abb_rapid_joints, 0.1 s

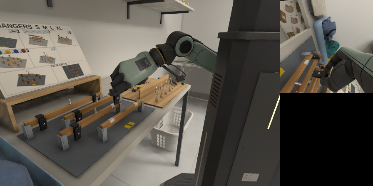R joints -114 -17 131 -12 -55 -47, -40 428 159, 39 64 -66, -83 55 4, 5, tips 20 39 148, 22 73 150, 8 54 76, -13 51 67. Torso joints 683. Base. Camera -544 335 346, 93 3 -36, 3 -100 2
MoveAbsJ [-114.0,-16.8,130.6,-12.1,-55.2,-47.1], vmax, fine, tool0;
g_MoveTo 5.4;
Set_thumb [19.9,39.0,148.2];
Set_index [21.6,73.1,149.9];
Set_middle [8.5,53.8,75.8];
Set_ring [-13.5,51.3,67.0];
Set_torso [682.7];
Set_base [0.0,0.0,0.0];

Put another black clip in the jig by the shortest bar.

MoveAbsJ [-121.1,-17.7,124.7,-19.7,-47.6,-40.3], vmax, fine, tool0;
g_MoveTo 0.0;
Set_thumb [20.5,49.6,145.3];
Set_index [23.1,62.7,146.8];
Set_middle [8.5,52.9,76.4];
Set_ring [-13.4,50.5,67.5];
